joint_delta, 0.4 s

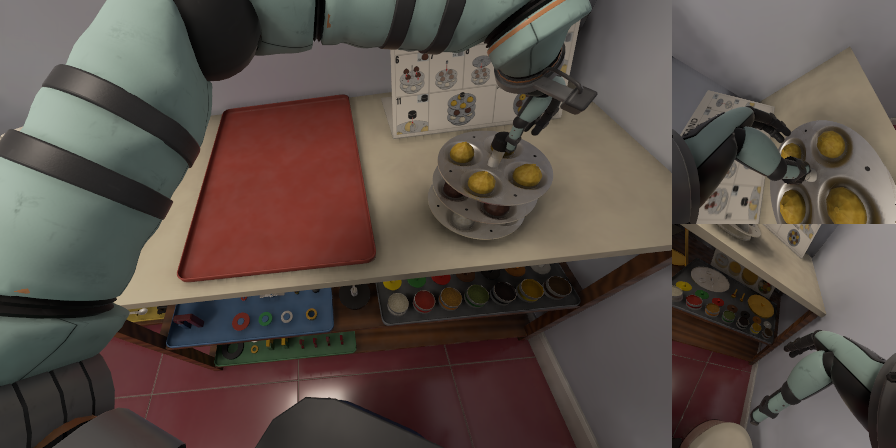R joints 14 143 -58 144 -42 -19 172, 304 -408 46, -8 7 -99, 100 -1 -8, 81, tips 13 -10 103, 18 89 104, 3 90 105. L joints 124 32 -97 75 -104 56 -152, 619 -79 183, 1 0 -100, -84 54 -1, 44, tips 18 -11 105, 20 -67 105, 5 -67 106. Torso joints 153. Base. Head 22 41. Camera 197 29 474, 51 28 -81, 36 -93 -9

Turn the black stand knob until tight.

R500498500498499501500500 L489524502498513497466504t494504500i500500500m500500500 B500500500
